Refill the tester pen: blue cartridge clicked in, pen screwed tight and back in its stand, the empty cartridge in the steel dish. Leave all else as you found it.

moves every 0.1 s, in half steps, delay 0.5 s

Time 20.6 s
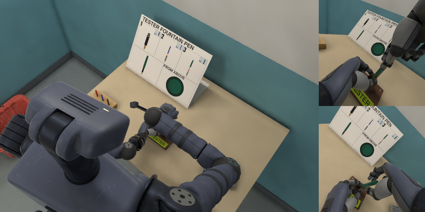C558 R505781412499600500561501579019t515530624i524563625m507564625r490540566l479539559e553734336 L504800411584550522525500403000t515461623i516443625m507455563r490457556l478458551e393757372

R500500498t500501500m500498500
Rt500508497i499495499m500494498r500500499l500500499
R500500498498496500500t501514494i498491497m499490496r500500497l501500497
R500500498500478500500t501515494i498491497m499491496
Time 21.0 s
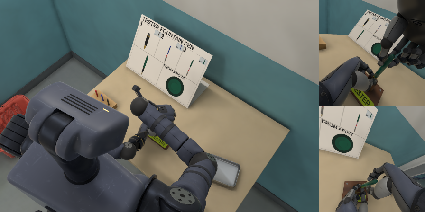C558 R505781412499600500594501534014t515533624i524559625m507564626r490540566l479539559e536740343 L503800411584550522525500403000t515462623i516443625m507455563r490457556l478458551e393758372

R500500500500454500500t500506498i499496499m500494498r500500497l501501497
R502498498500426502500m500494498r500500497l501501497e574478474 Lt510466481i508535479
R502498498500404502500
R502500496500394502500t499508497i499496498r500500497l500500498e597460460
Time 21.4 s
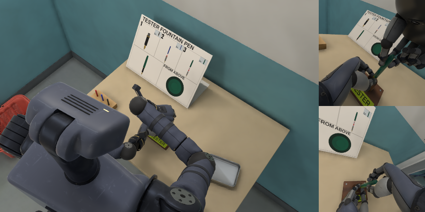C558 R505781411500600500595500532007t516537624i524557625m507561625r490540565l478539559e535740344 L503800411584550522525500403000t514462623i516443625m507455563r490457556l478458551e393758372

R500500496500392502500r500501497l500500498
R500500498500392502500t499509497m500494498e580444465
R500500498500394502500r500501498l500501498
R502500498500402502500
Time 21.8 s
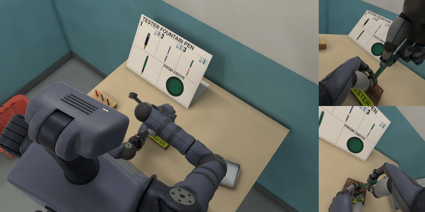C558 R505781412500600499566500576005t516538623i523555625m506560625r490540561l479540554e549736339 L503800411584550522525500403000t515462623i516444625m507455563r490457556l478458551e393757372

R502500498500412504500e541426510
R502500498500420504500r500501499l500501499
R504500500500428504500
R504500502500434502500
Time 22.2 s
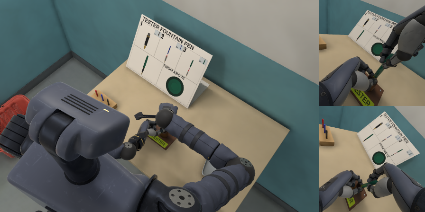C558 R505781411501600499500501600005t516538623i523555624m506560625r490541558l479540552e563728333 L503800411584550522525500403000t515462623i516444625m507455563r490457556l478458551e393757372

R504500502500436502500i500497499r499501499
R500500500500432502500
R500498500500426502500
R498498498500420502500
